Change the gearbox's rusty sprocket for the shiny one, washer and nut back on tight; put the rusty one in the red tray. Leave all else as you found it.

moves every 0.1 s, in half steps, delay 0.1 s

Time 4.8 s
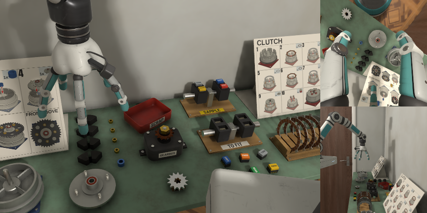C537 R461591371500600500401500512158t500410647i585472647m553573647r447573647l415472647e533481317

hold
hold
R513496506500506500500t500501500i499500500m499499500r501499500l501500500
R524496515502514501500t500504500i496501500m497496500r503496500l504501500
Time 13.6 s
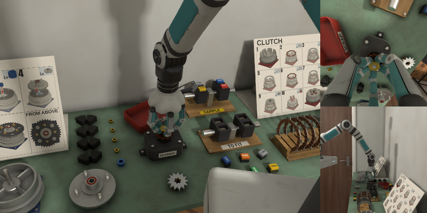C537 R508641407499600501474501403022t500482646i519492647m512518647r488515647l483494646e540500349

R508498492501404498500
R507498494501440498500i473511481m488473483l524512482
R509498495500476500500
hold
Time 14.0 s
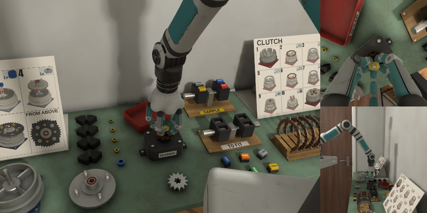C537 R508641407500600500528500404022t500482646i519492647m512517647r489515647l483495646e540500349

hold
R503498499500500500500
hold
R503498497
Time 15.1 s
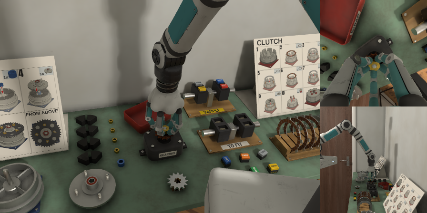C537 R508641407500600500529500404022t500482646i519492647m513517647r490515647l484495646e540500349

hold
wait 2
R506498496t500510495i484509491m492485492r510488492l514505492
R511498496502502501500t500501499i498501499m499498499r501499499l501501499
R511498496500504500500t500499500i501500500m500501500r500501500l499500500
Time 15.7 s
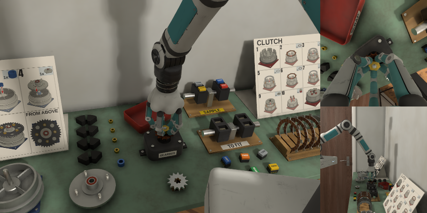C537 R508641407500600500529500404023t500482646i519492647m513517647r489515647l484495646e540500349

R509498495500506500500m501501500r500501500
R507500494499510502500t500500499i502500500r500501500l500500499
R506500496499522502500t500500499m501501500r500501499l500500499
R506500496500556500500t500497499i505499500m503503500r498504499l497499499
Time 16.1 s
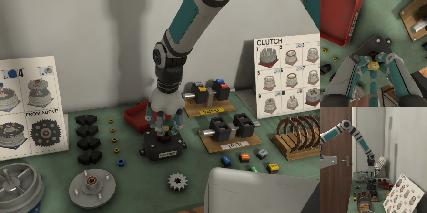C537 R509641407499600500523501403027t500479647i521491648m514518648r488517647l481494647e540500349

R504498495498588499500t500493499i506499499m503505499r496507499l493498499
R503498497498604499500t500493499i505500499l492497499
R503498499500606500500t500495500m501502499r497504500
R503498499500606500500t500499501i501501500m500501500r499501501l497498501
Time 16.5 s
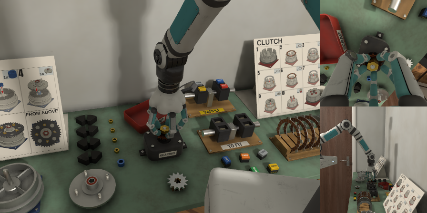C537 R509641407500600500460500408039t500472646i526490647m516522647r484522646l474492646e541500349

R502498496500606500500t500501501l500500501
R502498496500606500500l502500501
R501498498500606500500r500499500
R501498498500606500500
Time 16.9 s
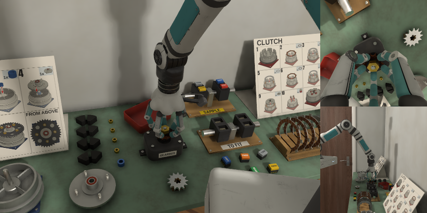C537 R509641407500600500407500463040t500472647i527491647m516523647r484523647l473491647e541500349

R501498498500606500500
R503498497500606500500
R503498497500606500500
R501498498500606500500
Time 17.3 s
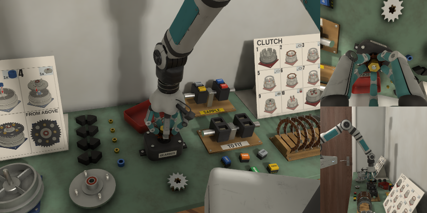C537 R509641407500600500408500540040t500472647i527491647m516523647r484523647l474491647e540500349

R501498498500606500500
R501498498500606500500
R503498499499606502500
R503498499499606502500
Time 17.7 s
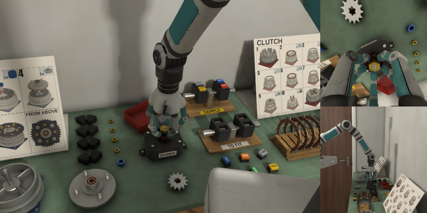C537 R509641407500600500463500593040t500472647i527491647m516523647r484523647l474491647e540500349

R503498497500608500500
R502496496500606500500
R501496498502606501500
R501498498500606500500
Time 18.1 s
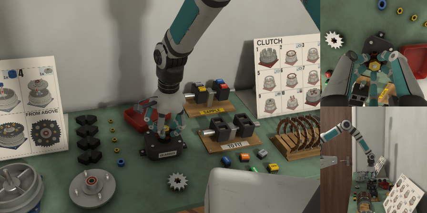C537 R509641407500600500540500592040t500472647i527491647m516523647r484523647l474491647e541500349

R502498496500606500500
R501498498500606500500
R503498499500606500500
R503498497500606500500
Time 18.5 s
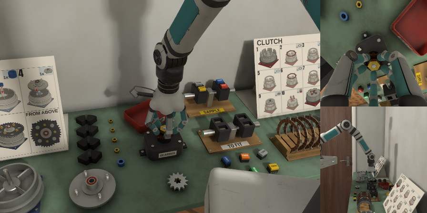C537 R509641407500600500593500536040t500472647i527491647m516523647r484523647l474491647e540500349

R502498496500606500500
R501498498500606500500
R501498498500606500500
R503498499500606500500
